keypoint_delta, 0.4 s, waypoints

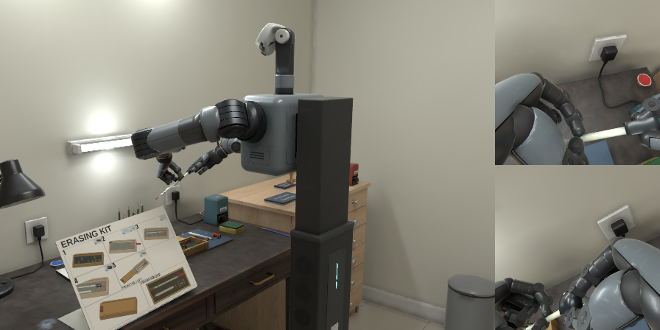R -236 413 2051, -63 45 -63, -46 43 78, 0, tips 16 35 123, 24 52 125, 6 45 64, -14 43 56. L -285 451 2005, 63 74 22, 71 -43 -56, 0, tips 17 -37 108, 24 -51 110, 6 -45 63, -14 -43 56. Base. Camera 696, 0 19 98, 100 0 0

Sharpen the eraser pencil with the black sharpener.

R498499496487492507514510493t505515496i499486494m500500500r500499501 L500499501500500500500500500t507478488i499524475m500500500r500500500 B500500500
